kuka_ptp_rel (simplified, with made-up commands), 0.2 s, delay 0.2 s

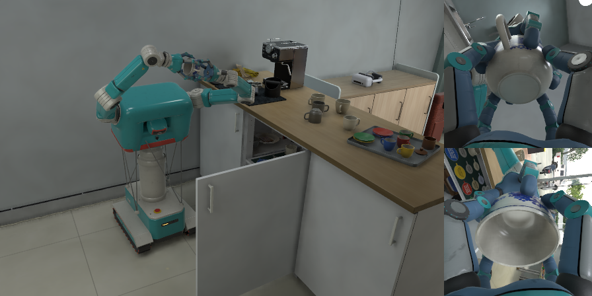R joints 129 44 -50 58 137 -71 30, 501 21 1184, 0 94 -34, 84 19 51, 70, tips 0 -42 123, 42 0 123, 0 41 123, -41 0 123. L joints 105 59 -46 91 -2 27 -35, 499 29 1180, 0 -94 34, 46 30 83, 69, tips 0 43 123, 42 0 123, 0 -39 122, -42 0 123. Torso joints 153. Base. Camera 2025 -810 1618, -75 49 -43, 54 84 3

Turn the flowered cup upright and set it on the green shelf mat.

R: GRIP(55.3)
L: GRIP(70.1)
L: SET_thumb({thumb_x 0.0, thumb_y 10.6, thumb_z 1.5})
L: SET_index({index_x 13.6, index_y 1.5, index_z 2.0})
L: SET_middle({middle_x 1.0, middle_y -14.7, middle_z 2.6})
L: SET_ring({ring_x -13.7, ring_y 1.5, ring_z 2.0})
